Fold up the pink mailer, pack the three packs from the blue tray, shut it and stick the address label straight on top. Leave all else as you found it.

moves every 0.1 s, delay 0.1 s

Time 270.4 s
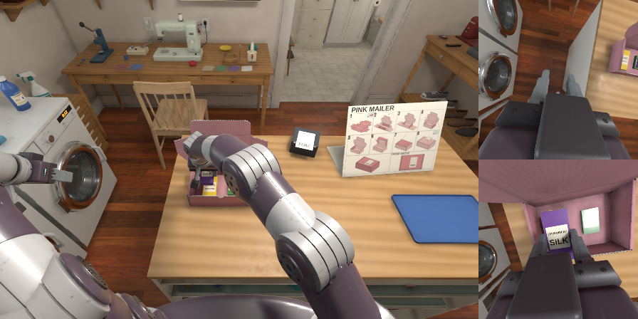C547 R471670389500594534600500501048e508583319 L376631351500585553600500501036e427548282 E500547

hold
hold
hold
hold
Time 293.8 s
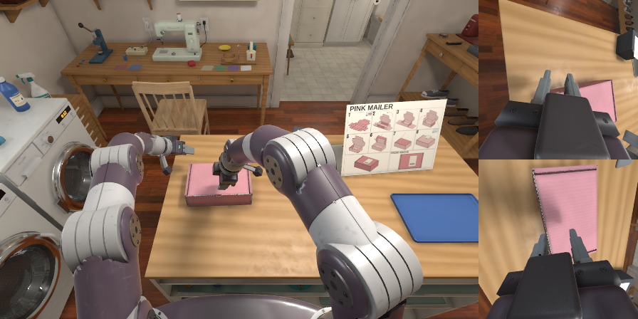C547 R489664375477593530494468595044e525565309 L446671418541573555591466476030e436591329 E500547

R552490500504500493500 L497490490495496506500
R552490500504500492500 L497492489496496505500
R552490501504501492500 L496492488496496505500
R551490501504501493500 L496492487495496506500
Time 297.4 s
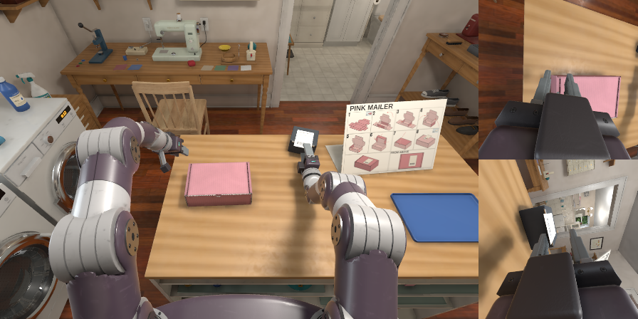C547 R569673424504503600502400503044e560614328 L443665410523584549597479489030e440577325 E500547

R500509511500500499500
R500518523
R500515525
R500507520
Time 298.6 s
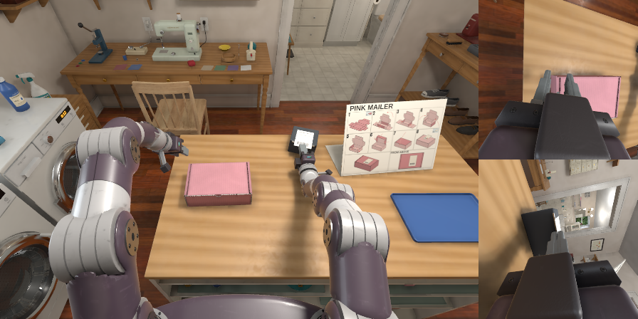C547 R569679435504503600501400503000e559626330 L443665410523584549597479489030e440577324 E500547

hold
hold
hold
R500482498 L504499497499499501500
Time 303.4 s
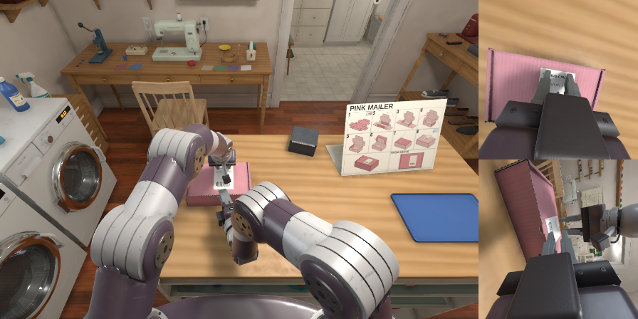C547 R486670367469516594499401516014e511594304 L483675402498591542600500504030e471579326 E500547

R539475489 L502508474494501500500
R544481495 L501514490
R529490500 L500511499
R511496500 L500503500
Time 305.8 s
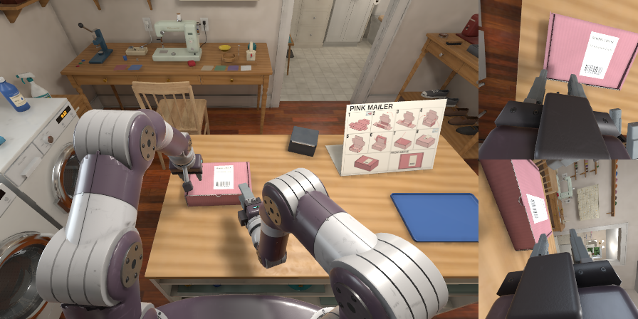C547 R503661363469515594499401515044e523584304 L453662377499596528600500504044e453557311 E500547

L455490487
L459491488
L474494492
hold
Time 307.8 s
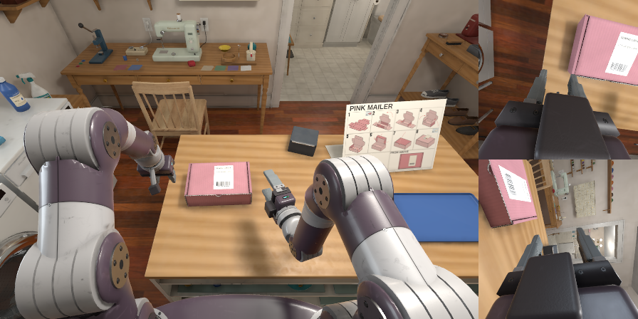C547 R521647363469514594499401515070e541571301 L436658372499596528600500504044e445554307 E500547

hold
hold
hold
hold
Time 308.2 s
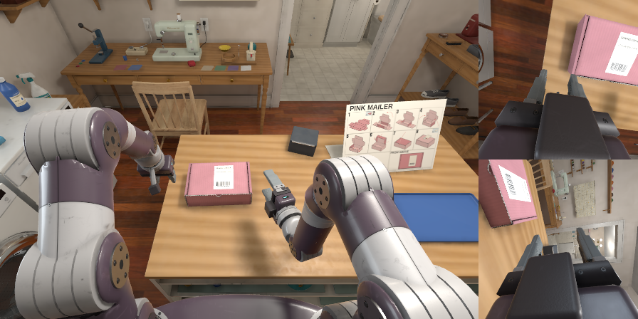C547 R521647363469514594499401515070e541571301 L436658372499596528600500504044e445554307 E500547

done
